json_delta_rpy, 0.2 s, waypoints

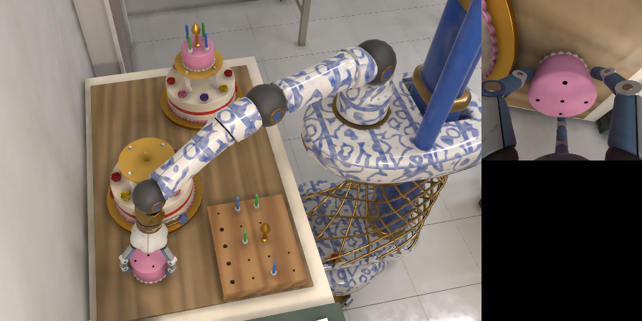R 691 275 50, 15 6 -99, 15 98 9, 100, tips 0 -57 146, 50 29 147, -50 29 147. Base. Camera 580 899 1217, -12 -60 -79, -98 19 0

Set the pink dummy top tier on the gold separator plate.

{"arm": {"rotation": {"roll": -0.3, "pitch": -0.2, "yaw": -0.1}, "grip": 0.54, "thumb": {"thumb_x": 0.0, "thumb_y": 8.4, "thumb_z": 0.0}, "index": {"index_x": -12.8, "index_y": -7.4, "index_z": -1.0}, "middle": {"middle_x": 12.6, "middle_y": -7.3, "middle_z": -1.0}}, "base": {"forward": 0.1, "left": -0.1, "turn_left": 0.0}}
